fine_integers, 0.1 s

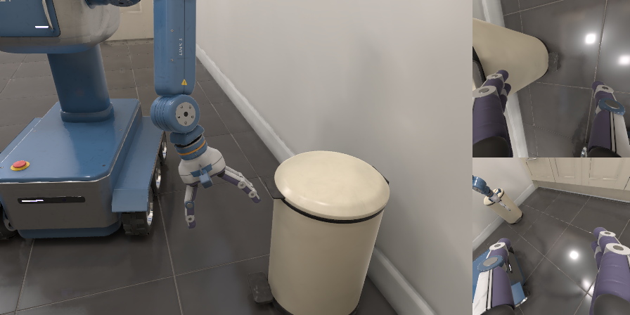R 620 -321 556, 33 77 -55, 80 -53 -28, 126, tips 0 -75 146, 12 74 147, -12 74 147. L 506 472 322, 4 37 -93, 15 -92 -36, 126, tips 0 75 145, 12 -74 147, -12 -74 147. Camera 1122 465 814, -86 5 -51, 5 100 1
61956,-32068,55587,-21074,-9298,-9076,12610,0,-7487,14559,1152,7362,14675,-1152,7362,14675,50582,47240,32174,-27608,-1974,-961,12610,0,7513,14545,1151,-7408,14654,-1151,-7408,14654

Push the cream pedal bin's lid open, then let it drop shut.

61945,-32054,55591,-21097,-9285,-9083,12610,0,-7487,14560,1151,7360,14675,-1152,7360,14675,49256,48885,30148,-27604,-1959,-979,12610,0,7514,14544,1151,-7409,14653,-1151,-7409,14653
